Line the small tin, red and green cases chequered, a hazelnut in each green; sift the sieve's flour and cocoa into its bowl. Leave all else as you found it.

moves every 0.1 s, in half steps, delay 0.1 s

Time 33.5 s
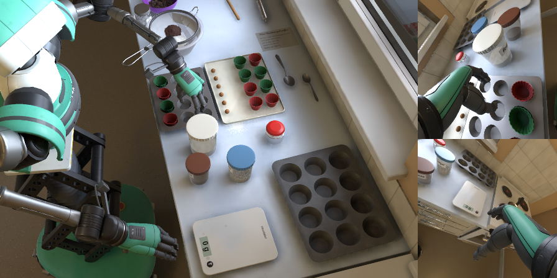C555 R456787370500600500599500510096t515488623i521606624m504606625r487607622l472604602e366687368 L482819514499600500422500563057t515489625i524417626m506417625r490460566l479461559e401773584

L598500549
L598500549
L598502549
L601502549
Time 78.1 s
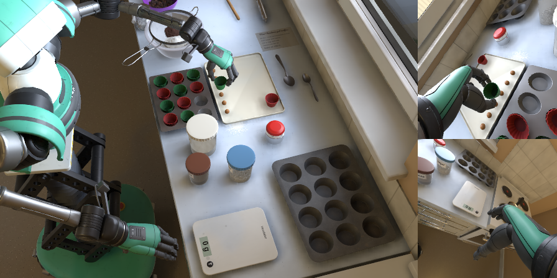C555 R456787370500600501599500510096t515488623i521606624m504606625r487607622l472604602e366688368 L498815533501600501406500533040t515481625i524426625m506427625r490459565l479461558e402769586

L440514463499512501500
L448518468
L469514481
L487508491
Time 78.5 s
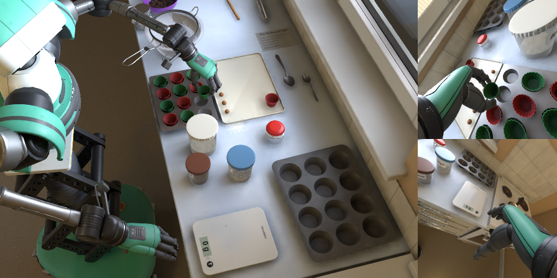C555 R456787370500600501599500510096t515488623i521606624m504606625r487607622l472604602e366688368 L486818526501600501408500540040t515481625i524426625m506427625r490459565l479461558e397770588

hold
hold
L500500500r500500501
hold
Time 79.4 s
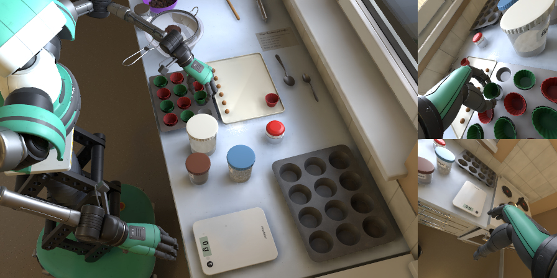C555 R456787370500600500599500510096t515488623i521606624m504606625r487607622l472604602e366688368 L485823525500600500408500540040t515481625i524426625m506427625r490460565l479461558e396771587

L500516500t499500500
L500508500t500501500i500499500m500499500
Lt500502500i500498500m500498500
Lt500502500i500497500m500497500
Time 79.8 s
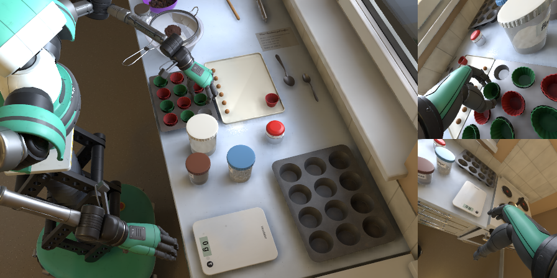C555 R456787370500600500599500510096t515488623i521606624m504606625r487607622l472604602e366688368 L485825525500600500408500540042t515482625i524425626m506426625r490460565l479461558e396772587

Lt500503500i500497500m500497500
Lt500506500i500495500m500494500
Lt500507500i500495500m500494500l500500501
hold
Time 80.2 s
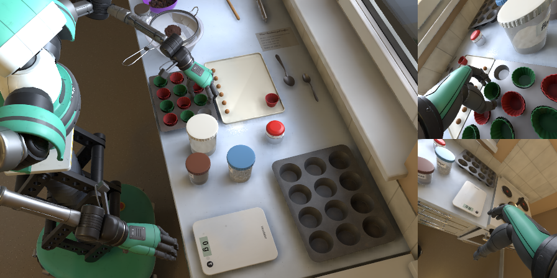C555 R456787370500600500599500510096t515488623i521606624m504606625r487607622l472604602e366688368 L485825525500600500408500540052t515487625i524420626m506420625r490459565l479461559e396772587

Lt500501500
hold
hold
L503480500
L511464499t500501500i500498500m500498500
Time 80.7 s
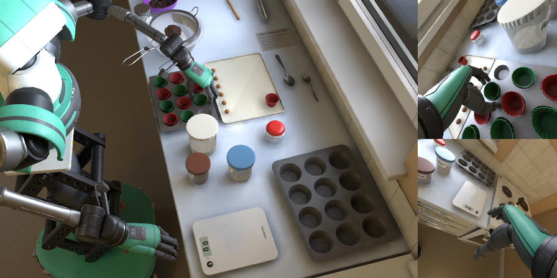C555 R456787370500600500599500510096t515488623i521606624m504606625r487607622l472604602e366688368 L486824525500600500408500540055t515488625i524418626m506418625r490459566l478461559e396772587

L537466501500492500500
L565484499500482500500
L589494499500476500500e564514455
L603498498500472500500e573512444
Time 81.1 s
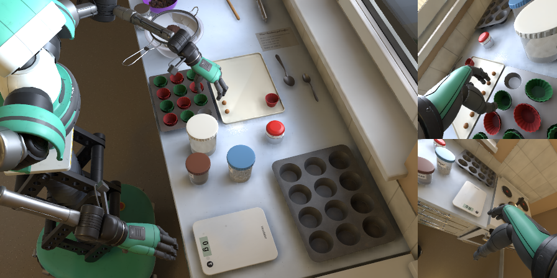C555 R456787370500600500599500510096t515488623i521606624m504606625r487607622l472604602e366687368 L497819525500600500405500530058t515489625i524417626m506417625r490459566l478461559e405773581

L610500499500472500500e575508436
L609502497500472500500e575506430
L608500499501470499500
L608502499501470499500
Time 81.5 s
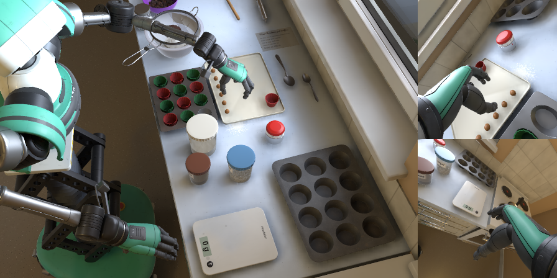C555 R456787370500600500599500510096t515488623i521606624m504606625r487607622l472604602e366688368 L520820525499600500400499510058t515489625i524416626m506417625r490459566l478461559e421774567

L610502499501470499500
L608502499501472499500
L592500499503476497500
L572500500503480497500
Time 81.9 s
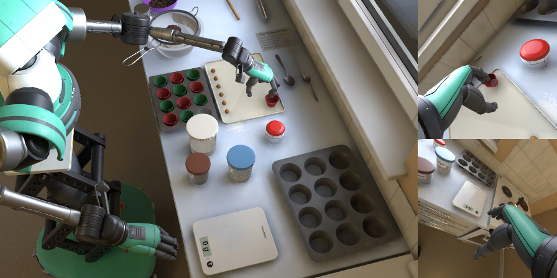C555 R456787370500600500599500510096t515488623i521606624m504606625r487607622l472604602e366688368 L541820525499600499400499491058t515489625i524416626m506417625r490459566l478461559e436768546

L543500500
L517498502
L504500504501498499500
hold
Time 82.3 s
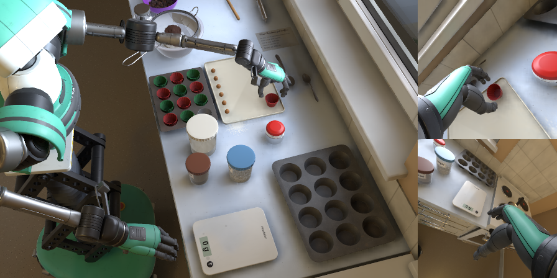C555 R456787370500600500599500510096t515488623i521606624m504606625r487607622l472604602e366688368 L547820525499600500401499485058t515489625i524416626m506417625r490459566l478461559e440763536

hold
hold
L501508501
L503516503
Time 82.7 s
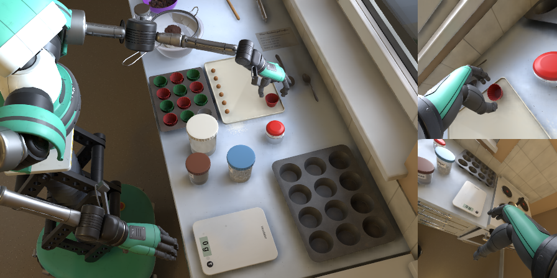C555 R456787370500600501599500510096t515488623i521606624m504606625r487607622l472604602e366688368 L547821525499600500401499485058t515489625i524416626m506417625r490459566l478461559e440763535

L501522501
L501524501t500498500i500503500m500503500
L500518500t500496500i500505500m500505500
L500508500m500505500
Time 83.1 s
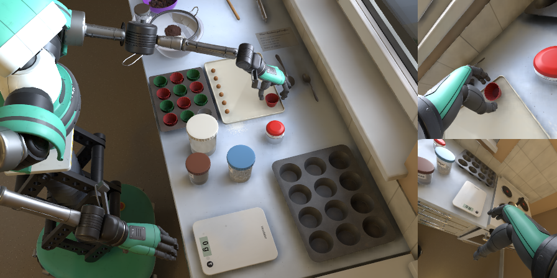C555 R456787370500600501599500510096t515488623i521606624m504606625r487607622l472604602e366688368 L547825525499600500401499485054t515488625i524419626m506419625r490459566l478461559e441762531

Lt500496500i500505500m500505500
Lt500496500i500505500m500505500
Lt500496500
Lt500499500i500501500m500501500
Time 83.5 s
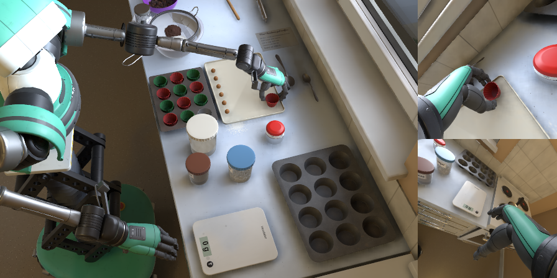C555 R456787370500600500599500510096t515488623i521606624m504606625r487607622l472604602e366688368 L547825525500600500401500485044t515483625i524425626m506425625r490459566l478461559e441762531

L500496500t500499500i500501500m500501500
L500480500t500498500i500502500r500500499l500500499
L497464500
L483450495499502499500m500501500
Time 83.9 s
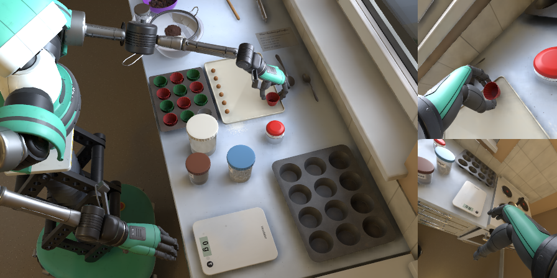C555 R456787370500600501599500510096t515488623i521606624m504606625r487607622l472604602e366688368 L547822525500600500401500485042t515482625i524426626m506426625r490459565l478461559e440763534

L463450491499506499500t500498499i499502500m500502500
L440466487500518500500e463530596
L422486482500528500500i500502500
L407498479499532501500
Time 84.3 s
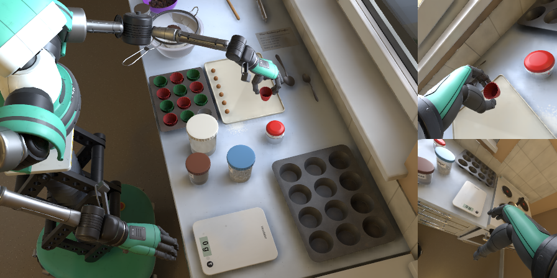C555 R456787370500600501599500510096t515488623i521606624m504606625r487607622l472604602e366688368 L537815522501600501400501496039t515481624i523427626m506428625r490460565l478461558e433769553

L399500475499534501500
L396500475499534501500
L395500474499534501500i500499500m500498500
L395500474499534501500i500501500m500501500e444504560
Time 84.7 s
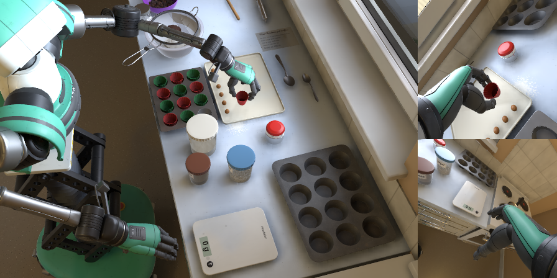C555 R456787370500600501599500510096t515488623i521606624m504606625r487607622l472604602e366688368 L516815517501600500402501519039t515481624i524427626m506428625r490460565l478461558e420775568

L399500475499532501500i500499500m500498500
L412502479499528501500i500501499m500501500
L427508480500522503500
L439514484500514503500
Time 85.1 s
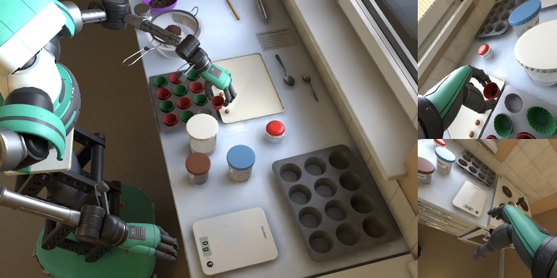C555 R456787370500600501599500510096t515488623i521606624m504606625r487607622l472604602e366688368 L497815513501600500408501538039t515481624i524427625m506427625r490460565l478461558e410775577

L447520485
L465516491
L484506497
L497500500
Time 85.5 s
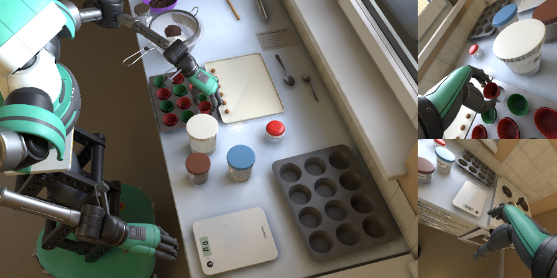C555 R456787370500600501599500510096t515488623i521606624m504606625r487607622l472604602e366688368 L489818510501600500409500540038t515481624i524428625m506428625r490460565l478461558e406775580

L500500500
hold
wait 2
L499514501i500499500m500498500
L499528501i500501500m501500500
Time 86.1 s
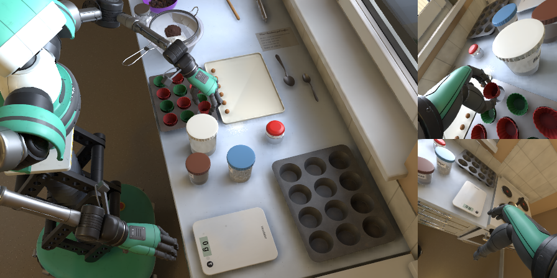C555 R456787370500600501599500510096t515488623i521606624m504606625r487607622l472604602e366688368 L489819511500600500409500540039t515481624i524427625m506428625r490460565l478461558e406776579

L497534500i500499500m500498500
L500526500i499501500m500501500r500500501
L500516500t500501500i500499500m500498500l501500501
L500508500t500505500i500495500m500495500
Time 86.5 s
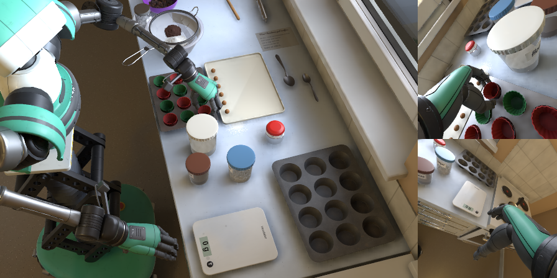C555 R456787370500600500599500510096t515488623i521606624m504606625r487607622l472604602e366688368 L489825511500600500409500540039t515481624i524427625m506427625r490460565l478461559e405778579

Lt500507500i500492500m500492500
Lm500493500
hold
hold
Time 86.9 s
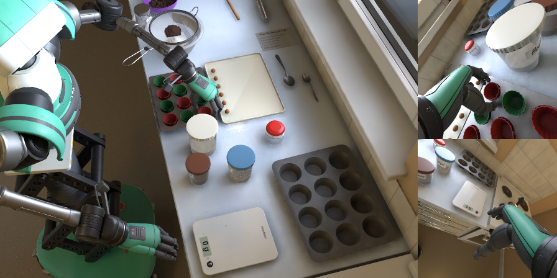C555 R456787370500600500599500510096t515488623i521606624m504606625r487607622l472604602e366688368 L489825511500600500409500540054t515488624i524419625m507419625r490460566l479461559e405778579

L504480501t500499500i500501500m500501500
L511464502500502500500
L520468504500514500500
L524486506499528501500t500497500i500503500m500503500
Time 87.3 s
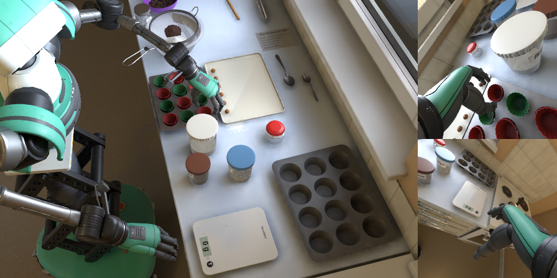C555 R456787370500600501599500510096t515488623i521606624m504606625r487607622l472604602e366688368 L491820511500600500410500544052t515487624i524420625m507419625r490460566l479461559e407776579

L530496508499536501500t500492500i500508500m500508500
L535498509499538499500i500508500m500509500
L538500512499536499500t500499500i500500501m499500500
L539506510499532499500t500501500i500500501m500501500
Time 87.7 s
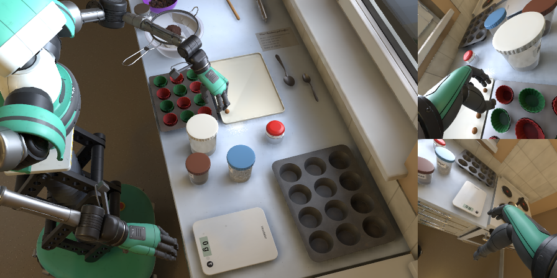C555 R456787370500600500599500510096t515488623i521606624m504606625r487607622l472604602e366688368 L498820513500600500425500566039t515480624i524427625m506427625r490460566l479461559e411774577

L546514511500520500500t500497500i500504500m500505500
L550520512500508500500m500505500
L537514509i500505500m500505500
L517508505t500496500m500502500
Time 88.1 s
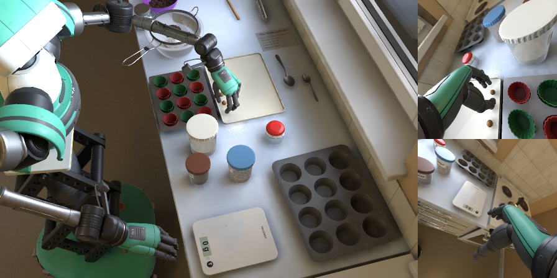C555 R456787370500600500599500510096t515488623i521606624m504606625r487607622l472604602e366687368 L507823515499600499431500572033t515478624i524430625m506430625r490460566l479461559e417775571

Lt500500501m500501500
Lt500499500m500501500r500500499
Lr500500501
Lt500498500m500500499
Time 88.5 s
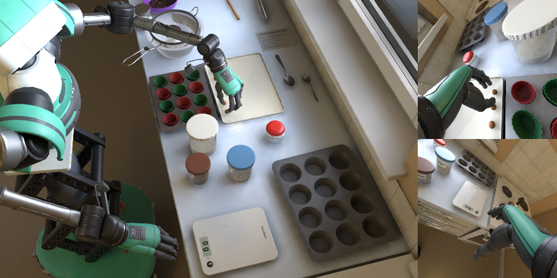C555 R456787370500600500599500510096t515488623i521606624m504606625r487607622l472604602e366688368 L508823515500600499431500572029t515476624i524431626m506432625r490460566l479461559e417775571

Lm500499500r500500501
Lm500499500
L500502500e502494504
L501510499
L503520497
L503528497
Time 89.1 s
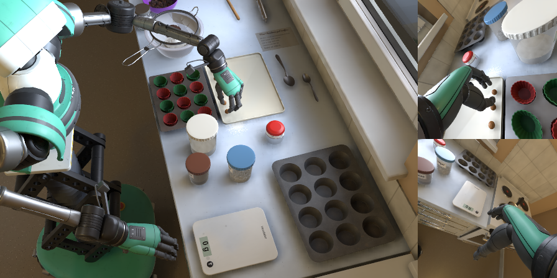C555 R456787370500600501599500510096t515488623i521606624m504606625r487607622l472604602e366688368 L508825515500600499431500572029t515475625i524431626m506431625r490460566l479461559e418775570

L501530499t500496500i500504500m500502500
L500520500t500494500i500507500m500508500
L500510500m500510500
Lt500495500i500507500m500505500
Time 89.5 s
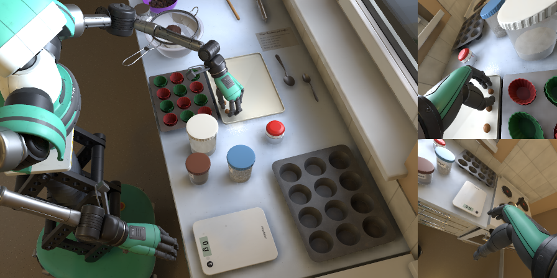C555 R456787370500600501599500510096t515488623i521606624m504606625r487607622l472604602e366688368 L508830515500600499431500572020t515471625i524436626m506436625r490460566l479461559e418776569

Lt500495500m500504500
Lt500499499i500502499m500501500
Lt500496499i500503499m500503500r500500498l500500499
Lm500502499r500500497l500500498
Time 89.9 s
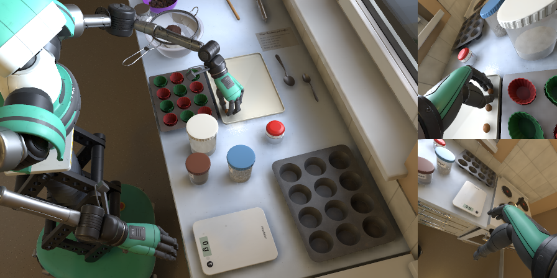C555 R456787370500600500599500510096t515488623i521606624m504606625r487607622l472604602e366688368 L508830515500600499431500572013t515468624i524441626m506441625r490460566l479461559e418776569

Lm500502499
Lr500500497l500500498
Lt500496499i499503499
L500498500
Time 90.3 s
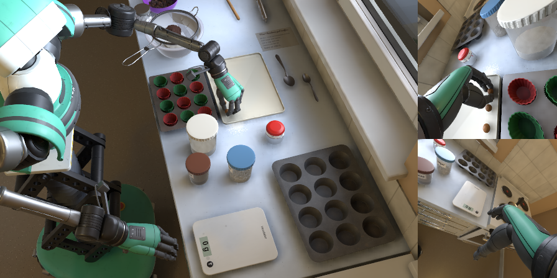C555 R456787370500600501599500510096t515488623i521606624m504606625r487607622l472604602e366688368 L508830515500600499431500572010t515467624i524441626m506443625r491460562l479461557e418776569

L500482500l500500499
L497462500
L480450496500496500500
L455450490500490500500
